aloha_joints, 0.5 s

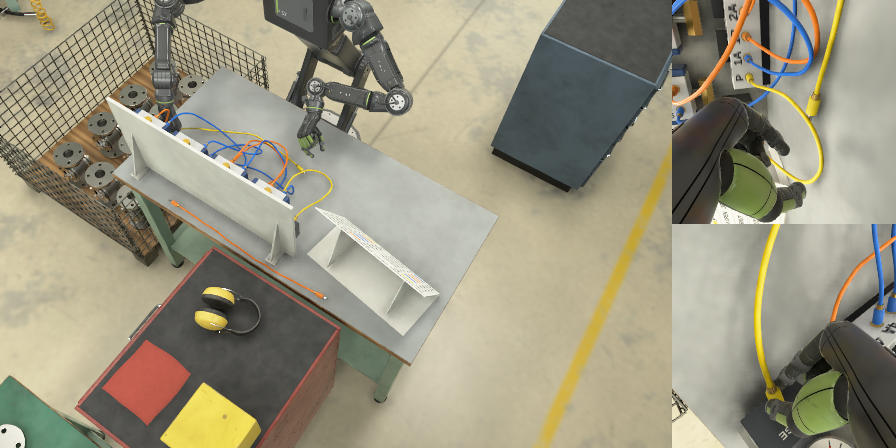R joints 77 37 -97 72 -102 40 101, 643 -223 858, 67 -31 -68, -10 86 -50, 3, tips 14 32 125, 16 55 126, 7 45 63, -10 43 56, -22 42 51. L joints 31 55 -75 134 -13 -98 37, 377 283 865, 24 70 -67, -95 32 0, 17, tips 15 -24 124, 15 -70 125, 6 -44 74, -10 -40 66, -21 -39 59. Torso joints 445. Base. Camera 1389 955 2550, -42 -24 -88, -54 84 3
[0.547, 0.962, -1.304, 2.337, -0.232, -1.707, 0.651, 0.18, 0.015, -0.024, 0.124, 0.015, -0.070, 0.125, 0.006, -0.044, 0.074, -0.010, -0.040, 0.066, -0.021, -0.039, 0.059, 1.339, 0.650, -1.689, 1.260, -1.776, 0.702, 1.763, 0.03, 0.014, 0.032, 0.125, 0.016, 0.055, 0.126, 0.007, 0.045, 0.063, -0.010, 0.043, 0.056, -0.022, 0.042, 0.051, 0.445, 0.000, 0.000, 0.000]

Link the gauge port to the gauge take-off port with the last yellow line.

[0.550, 0.959, -1.303, 2.330, -0.227, -1.703, 0.649, 0.18, 0.015, -0.024, 0.124, 0.015, -0.070, 0.125, 0.006, -0.044, 0.074, -0.010, -0.041, 0.065, -0.021, -0.039, 0.059, 1.329, 0.584, -1.660, 1.120, -1.698, 0.711, 1.647, 0.00, 0.019, 0.066, 0.110, 0.023, 0.022, 0.108, 0.007, 0.045, 0.062, -0.011, 0.042, 0.056, -0.022, 0.042, 0.051, 0.445, 0.000, 0.000, -0.001]
